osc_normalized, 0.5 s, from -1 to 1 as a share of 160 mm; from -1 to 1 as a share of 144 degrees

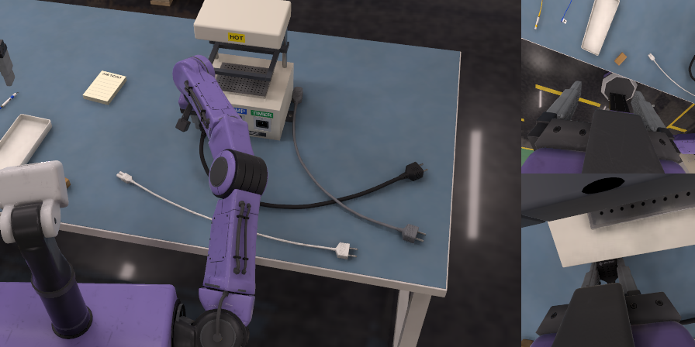R 691 -165 55, 25 -5 -97, -19 -98 0, 33. L 513 245 358, 0 0 -100, 0 -100 0, 94. Camera -546 -360 1285, 66 4 -75, 3 -100 -2

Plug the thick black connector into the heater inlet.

[0.037, -0.011, -0.003, -0.001, 0.000, 0.000, 0.51, -0.030, 0.003, 0.015, 0.000, -0.002, 0.000, -1.00]
